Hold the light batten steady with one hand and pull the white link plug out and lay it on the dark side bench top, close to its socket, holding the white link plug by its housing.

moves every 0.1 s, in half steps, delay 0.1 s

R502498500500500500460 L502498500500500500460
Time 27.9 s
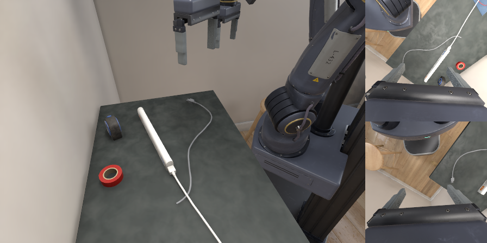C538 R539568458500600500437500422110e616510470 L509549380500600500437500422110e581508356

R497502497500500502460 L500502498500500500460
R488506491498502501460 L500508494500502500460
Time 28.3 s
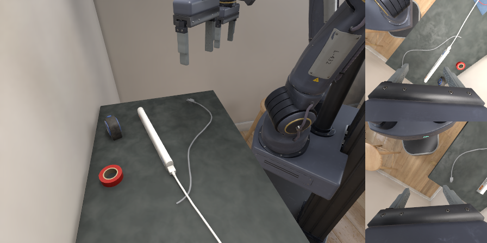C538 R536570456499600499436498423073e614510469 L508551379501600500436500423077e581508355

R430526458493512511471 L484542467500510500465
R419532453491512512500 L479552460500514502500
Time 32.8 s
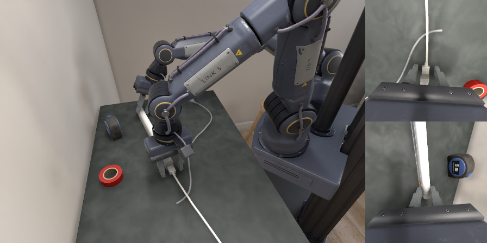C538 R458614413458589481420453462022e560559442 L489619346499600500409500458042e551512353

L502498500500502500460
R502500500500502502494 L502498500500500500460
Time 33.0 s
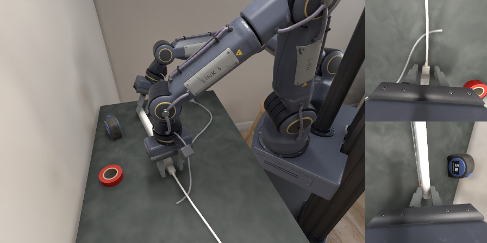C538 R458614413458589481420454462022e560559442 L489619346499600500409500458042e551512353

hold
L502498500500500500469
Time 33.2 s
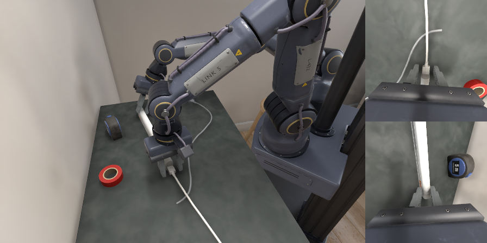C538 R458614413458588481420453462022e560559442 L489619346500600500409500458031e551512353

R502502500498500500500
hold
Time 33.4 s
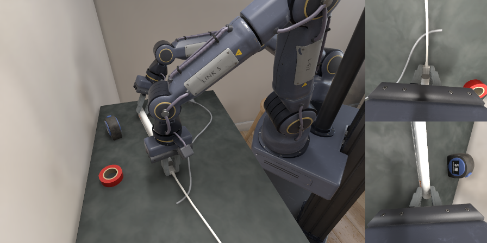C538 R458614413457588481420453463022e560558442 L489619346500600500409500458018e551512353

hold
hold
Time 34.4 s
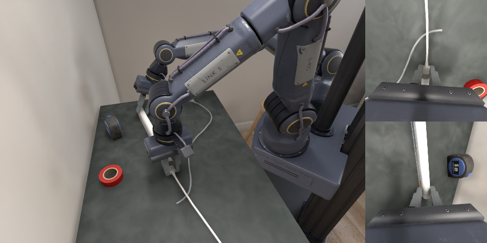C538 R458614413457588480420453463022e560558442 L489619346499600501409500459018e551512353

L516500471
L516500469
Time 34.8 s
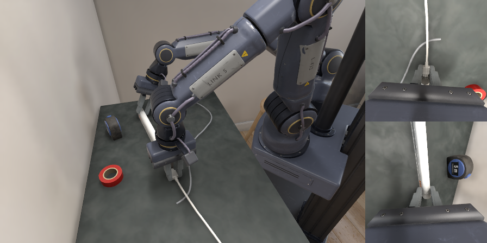C538 R459614412457588480420453463022e560558442 L492619341500600501409500458018e552512353

R500510506 L504504484
L503504488
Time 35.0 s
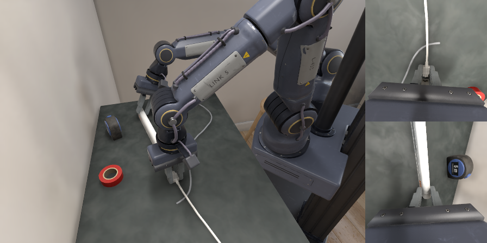C538 R459614412457588480420452463022e560558442 L492619340500600501409500458018e552512353

L501502494
L500500498
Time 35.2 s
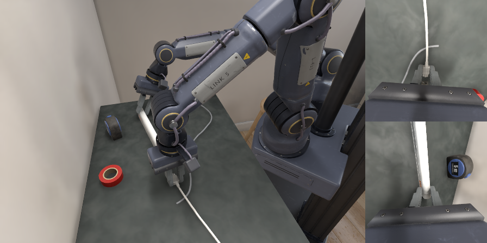C538 R458614412457588479420452463022e560558442 L492620339500600501409500458018e552512353

hold
hold
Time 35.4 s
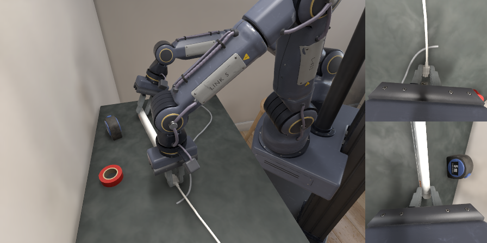C538 R458614412457588479420452463022e560558442 L492620338500600501409500458018e551512353

hold
hold
R500510506502500499518 L502500500500500500520
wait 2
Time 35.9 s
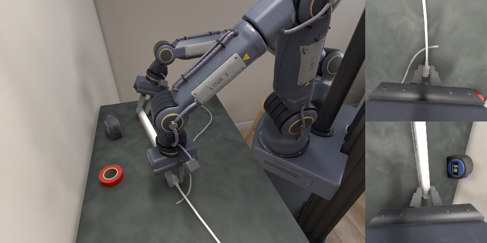C538 R458614412457588480420453463022e560559442 L492620338500600501409500458018e551512353

hold
hold
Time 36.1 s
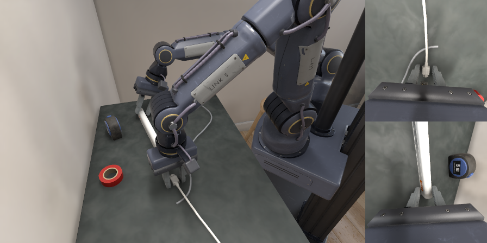C538 R458616413458589480420454463039e559560442 L492620338500600501409500458038e551512353

hold
R506492500 L502492500
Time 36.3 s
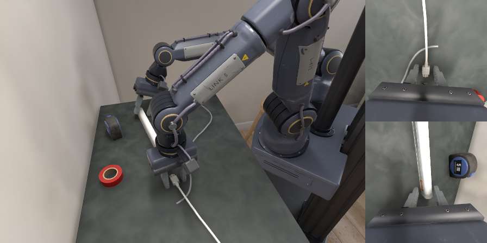C538 R458616413458588480420453463040e559559442 L492620338500600501409500458038e551512353

R510486502 L502484500
R517472506 L502464500
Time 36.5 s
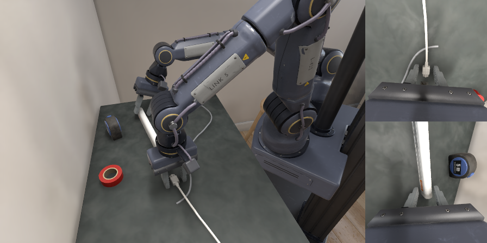C538 R458616413458588480420453463040e560559442 L492620338500600501409500458038e552512353

R524454510 L504444501
R532438514500500500540 L502424499500500502540
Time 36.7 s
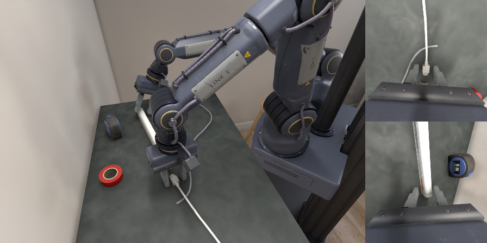C538 R459614413458588480420453463040e561556443 L492617338500600501409500458038e553511353

R537428516500500500540 L502414499500500500540
R539426516500500500540 L502412500500500500540
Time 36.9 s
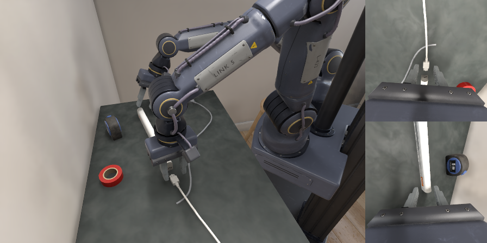C538 R463606415458588480420453463040e565547445 L492607338499600500409499458038e560510354

R536430513500500500540 L504416501500500500540
R528446511500500500540 L504434501500500500540
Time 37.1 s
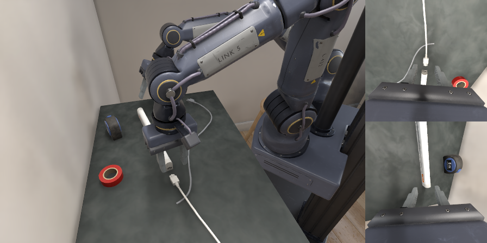C538 R467598417457588480420453463059e569541447 L492598338499600500409500458059e564509355

R520462509500500500540 L502454500500500500540
R513480505500500500530 L502474500500500500532
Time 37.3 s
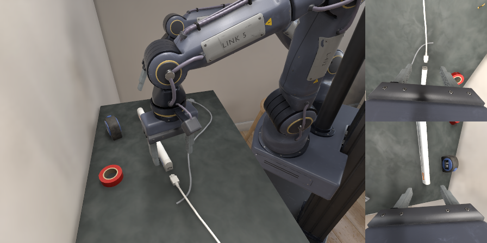C538 R469594417457588480420453463080e570539447 L492593338499600500409499458078e565509355

hold
hold
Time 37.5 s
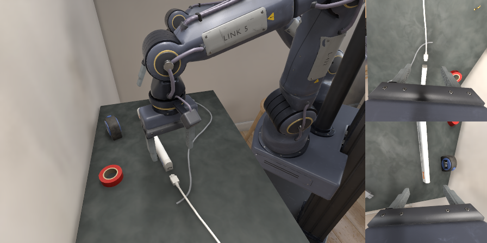C538 R470592418457588480420453463103e572537448 L492590338499600500409499458092e566509355

R502498500
hold
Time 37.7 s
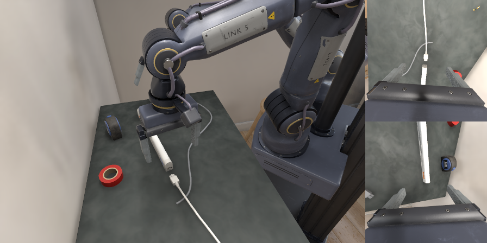C538 R470592418457588480420453463110e572537448 L492590338499600500409499458110e566509355

hold
hold
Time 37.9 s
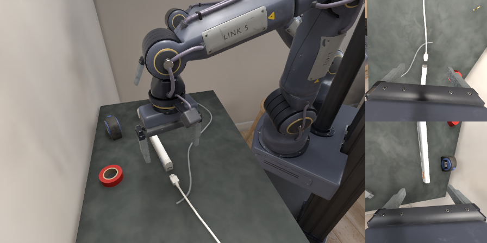C538 R470592418457588480420453463110e571537448 L492590338499600500409499458110e566509355

hold
hold
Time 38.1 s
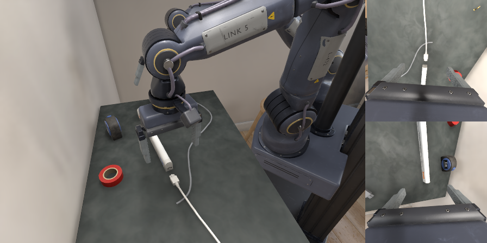C538 R470592418457588480420453463110e571537448 L492590338499600500409499458110e566509355

hold
hold
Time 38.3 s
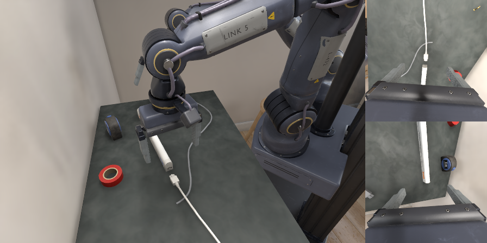C538 R470592418457588480420453463110e571537448 L492590338499600500409499458110e566509355

hold
hold
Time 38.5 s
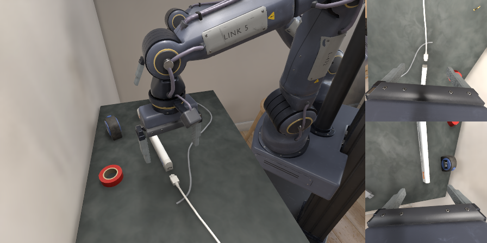C538 R470592418457588480420453463110e571537448 L492590338499600500409499458110e566509355

done
